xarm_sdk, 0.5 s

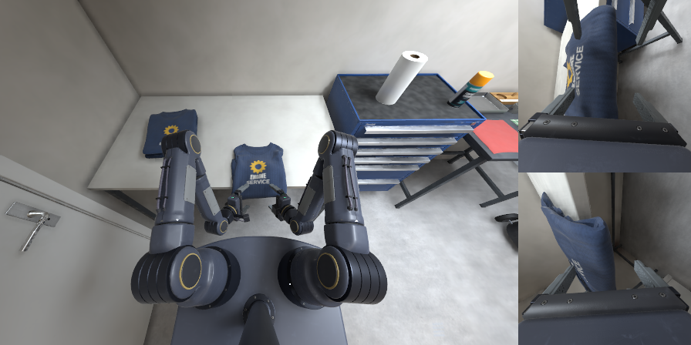R 395 -60 818, 75 45 -48, -54 0 -84, 110. L 395 61 819, 75 -45 -49, -55 0 -84, 110. Base. Head 0 57. Camera 43 0 1587, 54 0 -84, 0 -100 0
right.set_servo_cartesian([395.4, -60.2, 818.1, -120.0, 14.3, -66.8])
right.set_gripper_position(847)
left.set_servo_cartesian([394.7, 60.7, 818.8, -120.1, -14.3, -113.1])
left.set_gripper_position(849)
base.move(0.0, 0.0, 0.0)
head.move(0.0, 57.3)

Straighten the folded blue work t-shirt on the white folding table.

right.set_servo_cartesian([412.5, -60.2, 816.4, -112.6, 11.0, -65.1])
left.set_servo_cartesian([412.7, 60.9, 816.9, -112.7, -11.1, -114.8])
